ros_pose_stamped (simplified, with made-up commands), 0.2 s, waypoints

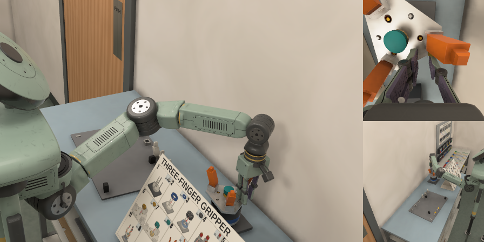R 772 -216 134, 0 0 -100, 100 -7 0, 21. Base. Camera -16 -936 1014, 49 70 -52, 84 -53 9
pose: {position: {x: 0.7717, y: -0.2159, z: 0.1342}, orientation: {x: 0.730, y: 0.683, z: 0.000, w: 0.001}}
gripper: {position: 0.0205}
base: {forward: 0.0000, left: 0.0000, turn_left: 0.000}

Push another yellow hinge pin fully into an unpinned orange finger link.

pose: {position: {x: 0.7716, y: -0.2169, z: 0.1548}, orientation: {x: 0.730, y: 0.684, z: 0.001, w: 0.001}}
gripper: {position: 0.0210}
